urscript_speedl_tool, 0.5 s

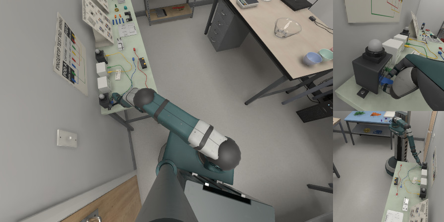R -427 851 405, -55 82 -15, -34 -6 94, 2, tips 13 39 122, 15 67 126, 7 45 63. Base. Camera 894, 0 93 36, 100 0 0

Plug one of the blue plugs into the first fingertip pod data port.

speedl(in_tool([0.000, -0.001, -0.020, -0.02, -0.01, -0.03]), a=5)
rq_move(241)
set_thumb([-0.012, -0.055, 0.023])
set_index([-0.014, 0.081, 0.034])
set_middle([0.000, 0.000, 0.000])
set_base([0.000, 0.000, 0.000])
